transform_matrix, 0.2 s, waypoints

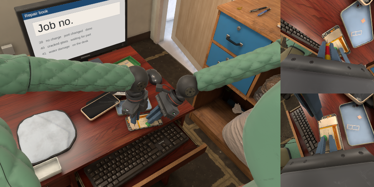R 607 -194 21, 19 65 -74, 96 -28 0, 13. L 612 -123 59, -2 -1 -100, 47 -88 0, 13. Base. Camera 95 211 824, 58 -40 -71, -53 -85 4
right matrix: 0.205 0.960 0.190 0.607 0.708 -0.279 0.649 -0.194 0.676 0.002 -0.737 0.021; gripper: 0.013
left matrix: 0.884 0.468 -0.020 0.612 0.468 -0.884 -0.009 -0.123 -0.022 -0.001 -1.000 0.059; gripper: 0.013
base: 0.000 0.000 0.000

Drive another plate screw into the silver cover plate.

right matrix: 0.208 0.960 0.186 0.606 0.712 -0.279 0.644 -0.193 0.670 -0.001 -0.742 0.015
left matrix: 0.561 0.828 -0.015 0.613 0.828 -0.561 -0.017 -0.124 -0.022 -0.003 -1.000 0.059; gripper: 0.000
base: 0.000 0.000 0.001
